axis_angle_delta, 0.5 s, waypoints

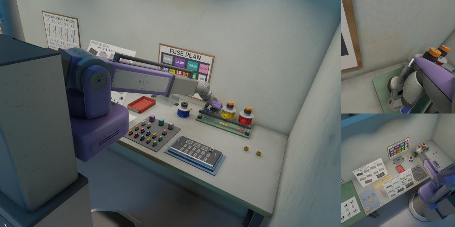R 768 -218 35, 27 21 -94, 61 -79 0, 26, tips 16 17 106, 16 79 105, 6 36 87, -8 31 79, -18 32 70. Base. Camera -396 -541 656, 77 40 -49, 50 -86 10

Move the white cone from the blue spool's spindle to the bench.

position: 0.0 0.0 -1.6; rotation: -0.10 -0.25 -0.96 0.1; gripper: 2.4; thumb: 0.0 0.2 -0.1; index: 0.0 -0.2 0.0; middle: 0.0 0.0 0.0; ring: -0.1 0.0 0.0; little: 0.0 0.0 0.0
base: 0.0 0.0 0.0
